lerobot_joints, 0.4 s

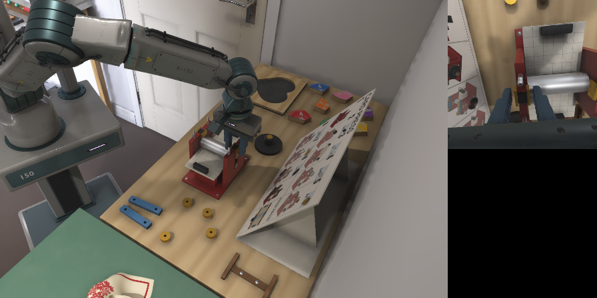R joints -15 48 47 82 -33 64 -48, 485 413 124, -3 5 -100, -92 -40 1, 31. Torso joints 471. Base. Camera 963 11 753, -56 42 -71, 58 82 3
{"j1.pos": -14.9, "j2.pos": 47.6, "j3.pos": 46.8, "j4.pos": 81.5, "j5.pos": -32.7, "j6.pos": 64.4, "j7.pos": -48.1, "grip.pos": 28, "t1.pos": 471.5, "forward.pos": 0.0, "left.pos": 0.0, "turn_left.pos": 0.0}

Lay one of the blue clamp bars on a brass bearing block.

{"j1.pos": -13.4, "j2.pos": 43.2, "j3.pos": 46.6, "j4.pos": 80.5, "j5.pos": -29.4, "j6.pos": 67.5, "j7.pos": -43.9, "grip.pos": 28, "t1.pos": 471.5, "forward.pos": 0.0, "left.pos": 0.0, "turn_left.pos": 0.0}
